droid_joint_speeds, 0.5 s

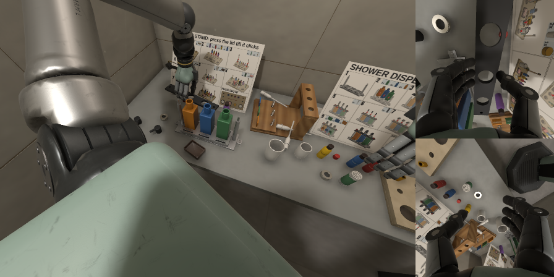R joints 134 18 -129 95 -64 40 -5, 550 -121 249, -1 0 -100, -98 21 1, 66, tips 0 -43 145, 23 41 147, 0 41 147, -23 41 147. L joints -32 125 3 98 -53 24 -50, 458 535 102, -2 0 -100, 97 23 -2, 38, tips 0 31 144, 23 -25 146, 0 -25 146, -23 -25 146. Torso joints 685. Base. Head 45 55. Camera 106 54 600, 40 41 -82, 71 -70 0

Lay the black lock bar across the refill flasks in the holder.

[0.00, 0.00, 0.00, 0.00, 0.00, 0.00, 0.00, 0.47, 0.000, 0.000, 0.000, 0.000, 0.000, 0.000, 0.000, 0.000, 0.000, 0.000, 0.000, 0.000, 0.50, 0.10, 0.07, 0.27, -0.37, 0.18, 0.23, 0.82, 0.000, 0.000, 0.000, 0.000, 0.000, 0.000, 0.000, 0.000, 0.000, 0.000, 0.000, 0.000, 0.001, 0.000, 0.000, 0.000, 0.00, 0.00]
